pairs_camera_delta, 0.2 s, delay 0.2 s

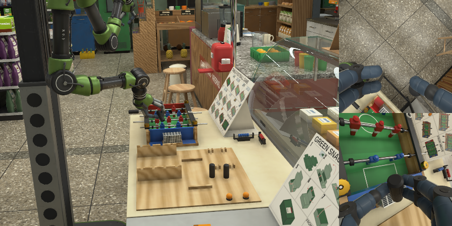R -49 7 1968, 62 53 58, 77 -56 -30, 15, tips 0 -16 145, 12 16 146, -12 16 147. L -269 -535 2529, -20 83 52, 71 -25 67, 36, tips 0 27 129, 12 -26 130, -12 -26 131. Base. Camera 1559, -4 -95 -31

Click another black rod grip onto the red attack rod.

R: position x=-101 y=-45 z=+64 rotation rx=-9.8 ry=-17.9 rz=-31.9 grip=-15 thumb thumb_x=+0 thumb_y=+12 thumb_z=-5 index index_x=+0 index_y=-11 index_z=-4 middle middle_x=+0 middle_y=-12 middle_z=-4 | L: position x=+0 y=+0 z=+0 grip=-1 thumb thumb_x=+0 thumb_y=+0 thumb_z=+0 index index_x=+0 index_y=+0 index_z=+0 middle middle_x=+0 middle_y=+0 middle_z=-1 | base forward=+0 left=+0 turn_left=+0.0
